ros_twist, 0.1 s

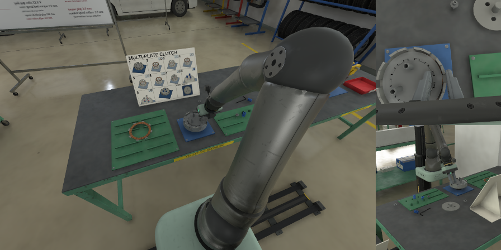R 501 -146 71, 46 -1 -89, 0 -100 1, 25. Base. Camera 6 124 626, 62 -22 -75, -34 -94 0

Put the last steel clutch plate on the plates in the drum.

twist: {linear: {x: 0.000, y: 0.000, z: 0.000}, angular: {x: 0.00, y: 0.00, z: 0.00}}
gripper: {position: 0.031}
cmd_vel: {linear: {x: 0.000, y: 0.000}, angular: {z: 0.00}}
